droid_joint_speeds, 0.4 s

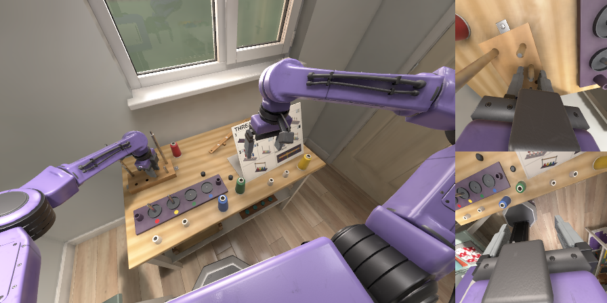R joints 157 56 44 122 -22 -105 84, 390 -230 344, 0 0 -100, 0 -100 0, 94. L joints 90 24 68 60 -55 -84 -52, 624 185 77, 0 0 -100, -93 36 0, 32. Torso joints 746. Base. Camera 125 -24 699, 62 -20 -76, -31 -95 0

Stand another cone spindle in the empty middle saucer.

[0.00, 0.00, 0.00, 0.00, 0.00, 0.00, 0.00, 0.00, 0.00, 0.00, -0.01, -0.01, 0.00, 0.01, -0.01, 0.66, 0.000, 0.000, 0.000, 0.000]
